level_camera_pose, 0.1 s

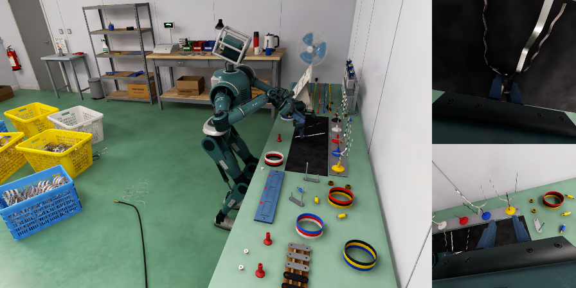R 418 616 1373, 78 57 -27, -33 0 -94, 35. L 516 869 1669, 17 98 -6, -34 0 -94, 11. Base. Camera 887, -3 47 88, 100 6 0
R604654593578557473467500406035 L629717667517598494466500406011 B500500500

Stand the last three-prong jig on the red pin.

L629717667517598494466500406000
